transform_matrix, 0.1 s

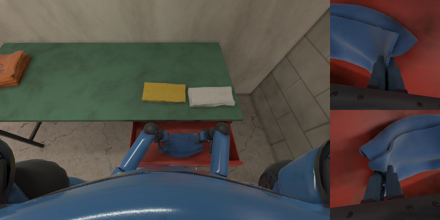R 346 -212 743, 1 34 -94, 0 94 34, 12. L 346 -7 744, 2 -34 -94, 0 94 -34, 8. Base. Head 0 60. Camera 97 0 1586, 50 0 -87, 0 -100 0
right matrix: -1.000 -0.004 0.014 0.346 0.000 0.940 0.342 -0.212 -0.014 0.342 -0.940 0.743; gripper: 0.012
left matrix: -1.000 -0.002 0.018 0.346 -0.008 0.941 -0.338 -0.007 -0.017 -0.338 -0.941 0.744; gripper: 0.008
base: 0.000 0.000 0.000
head: -0.001 1.051

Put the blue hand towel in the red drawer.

right matrix: -1.000 -0.001 0.005 0.346 0.001 0.943 0.333 -0.214 -0.005 0.333 -0.943 0.730; gripper: 0.006
left matrix: -1.000 -0.004 0.011 0.346 -0.008 0.944 -0.331 -0.005 -0.009 -0.331 -0.944 0.731; gripper: 0.005
